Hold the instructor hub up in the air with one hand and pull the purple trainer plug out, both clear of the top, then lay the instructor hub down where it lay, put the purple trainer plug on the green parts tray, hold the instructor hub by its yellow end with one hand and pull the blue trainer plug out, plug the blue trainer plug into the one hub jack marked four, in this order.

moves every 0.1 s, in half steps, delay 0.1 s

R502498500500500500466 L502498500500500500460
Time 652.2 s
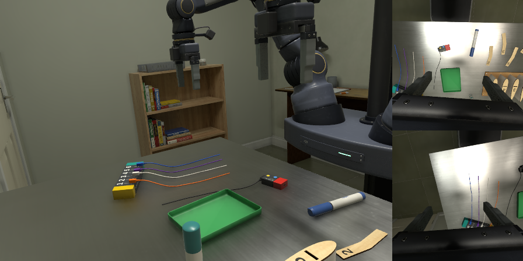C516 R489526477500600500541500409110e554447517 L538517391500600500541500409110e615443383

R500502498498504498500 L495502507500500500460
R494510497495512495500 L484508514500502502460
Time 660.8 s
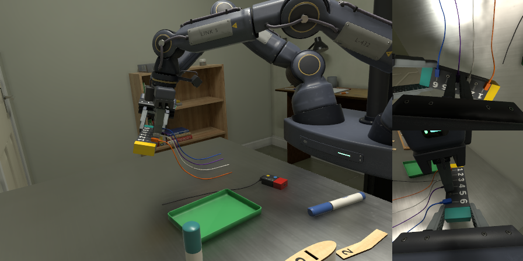C516 R461552449488556418403474497050e526472523 L466550437474597499523505403008e557483415

L506488501
L506486499
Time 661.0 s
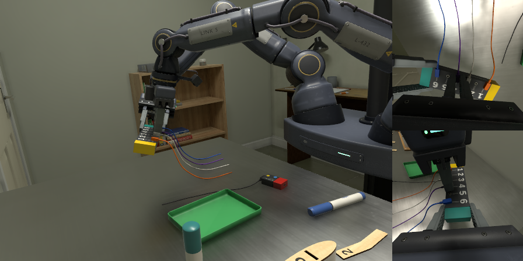C516 R461552449488556418403474497050e525472523 L467550437474597498523504403008e557483415

L506484501
L508480501
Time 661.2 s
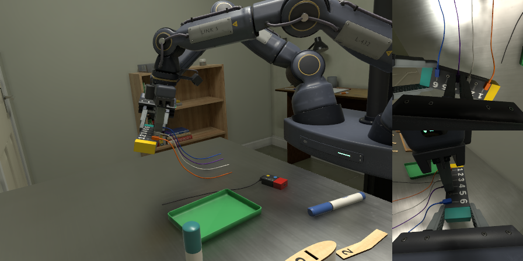C516 R461552449488555418403474496050e525472523 L467549437474597498523504403008e557483415

L508474501
L508478499
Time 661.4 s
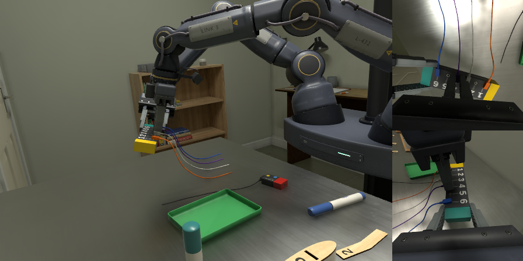C516 R461552449488556418403474497050e525472523 L467547437474597498523504403008e558481415

L506490497
hold
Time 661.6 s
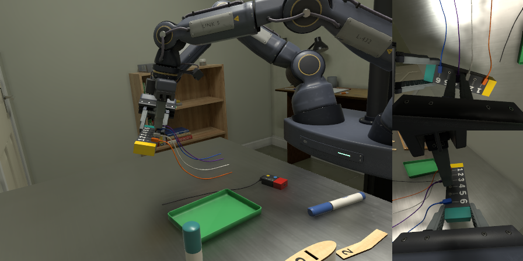C516 R461553449488557419403474497050e525472523 L468545437474597498523504403008e558481415

hold
R494508499500500496500 L511488493502496500500
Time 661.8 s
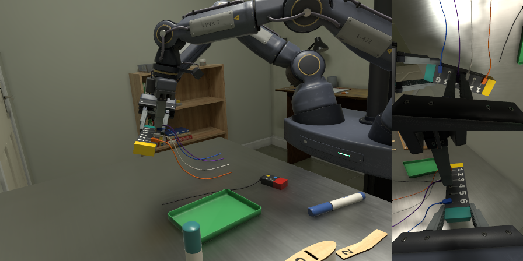C516 R461553449488557419403474497050e525472523 L468545437474597498523504403008e558481415

R485522496499500492500 L522480479506492497500
R475544493500500486500 L535492452515480492500
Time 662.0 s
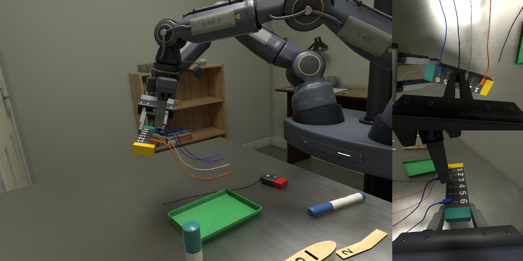C516 R459555449489557419403477497050e523474522 L470543435475597499525506403008e559478413

R467556490500500482500 L544516428522470485500
R460566489500502480500 L552528411528462483500
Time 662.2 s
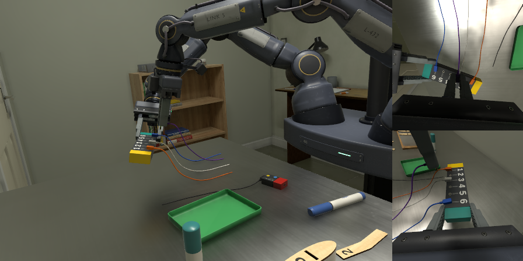C516 R455561448493558419401484496050e518480519 L474545428479598504536512407008e561475406

R458568489500502480500 L554530409530460482500
R463562492500502482500 L556528409532458482500
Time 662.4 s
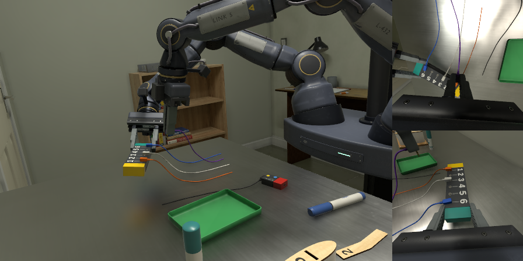C516 R451568447497558419400491497050e513489515 L479548419484598512550519415008e564473396

R469556492500500484500 L554528409532460482500
R479540494499500490500 L553530407530460482500
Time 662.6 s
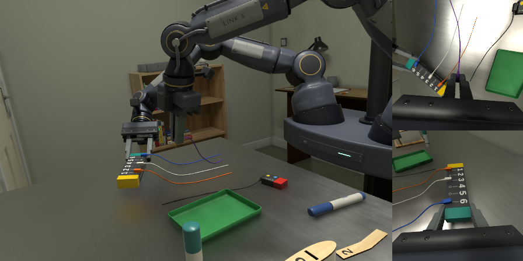C516 R448573447500559419400496497050e511493513 L483551411487597519561523424008e565472392

R490526497500500496520 L552532409530460482500
R496512500 L552538409530460482500e524524415
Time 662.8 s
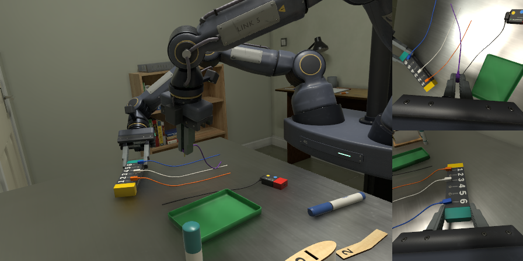C516 R445578446503559419400500497050e508502510 L490555399490595531575527440008e570472379

L546544416528464483500
L543552420524466485500
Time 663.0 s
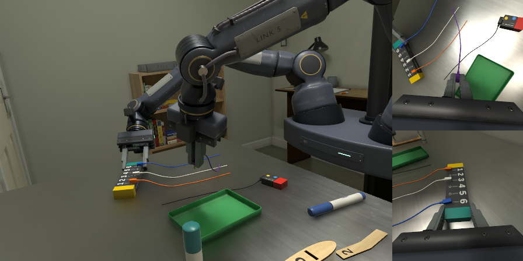C516 R445579446503558419400500497055e508502510 L494560390491592539584528454008e573475370

L538554431522470485500
L530546448517476490500
